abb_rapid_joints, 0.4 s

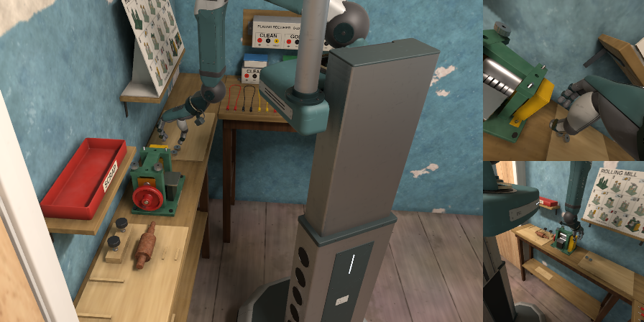R joints -51 62 119 -46 -3, 360 389 148, 11 9 -99, 60 79 14, 38, tips 15 20 124, 24 73 125, 7 73 125. Torso joints 936. Base. Camera -790 652 890, 74 -33 -58, -39 -92 2
MoveAbsJ [-50.8,62.2,118.5,-45.7,-2.5], vmax, fine, tool0;
g_MoveTo 37.9;
Set_thumb [15.0,20.4,124.3];
Set_index [23.7,73.3,125.5];
Set_middle [6.6,73.1,125.1];
Set_torso [935.5];
Set_base [0.0,0.0,0.0];

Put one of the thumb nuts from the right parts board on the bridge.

MoveAbsJ [-42.4,70.8,105.2,-36.2,-4.0], vmax, fine, tool0;
g_MoveTo 38.3;
Set_thumb [15.2,20.1,124.4];
Set_index [23.7,72.8,125.4];
Set_middle [6.6,73.8,125.0];
